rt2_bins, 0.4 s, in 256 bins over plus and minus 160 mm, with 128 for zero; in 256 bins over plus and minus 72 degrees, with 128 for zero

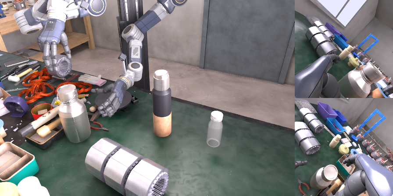R 489 -360 312, 2 0 -100, 89 -45 2, 90, tips 15 -6 125, 24 99 126, 6 99 126, -10 40 66, -21 39 59. L 513 -273 144, 13 -97 -19, -99 -14 -1, 96, tips 15 28 113, 21 -121 114, 4 -121 116, -12 -122 112, -29 -118 91. Camera 1317 -234 646, -82 17 -55, 24 97 -5

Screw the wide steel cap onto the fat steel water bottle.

0 121 128 136 128 128 128 14 128 128 128 128 128 128 128 128 128 128 128 128 128 128 128 117 147 142 128 128 128 0 128 128 128 128 128 128 128 128 128 128 128 128 128 128 128
